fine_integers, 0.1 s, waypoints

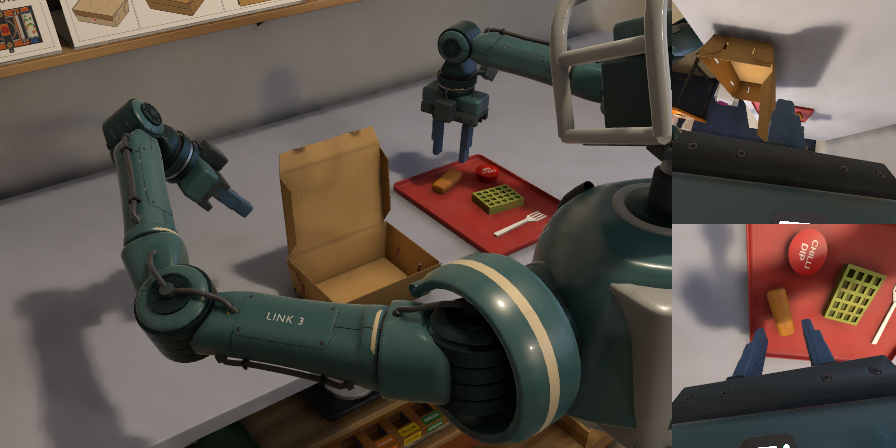R 616 -253 80, 0 0 -100, -94 -33 0, 44. L 551 211 156, -10 -66 -75, 99 -14 -1, 0. Base. Camera -361 672 789, 69 -47 -55, -56 -83 0
61595,-25340,7962,25616,-18157,-63,4352,55150,21148,15560,19422,16867,-7510,0,0,0,0

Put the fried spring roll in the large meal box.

61863,-25338,7716,25895,-17838,9,4352,55146,21143,15572,19373,16858,-7531,0,52,-50,-1
